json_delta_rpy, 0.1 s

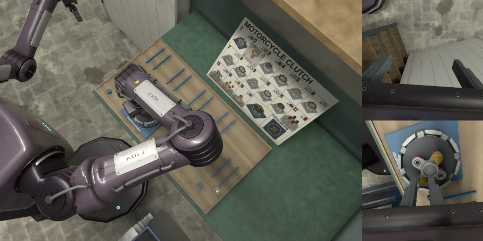R 372 -136 111, 0 0 -100, 93 -37 0, 19. L 545 370 126, 0 0 -100, 50 87 0, 110. Base. Camera 221 -412 1056, 21 15 -97, 60 -80 1

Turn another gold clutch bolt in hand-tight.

{"right": {"position": {"x": -0.5, "y": -0.2, "z": 0.5}, "rotation": {"roll": 0.3, "pitch": -0.3, "yaw": 0.3}, "grip": 0.00}}
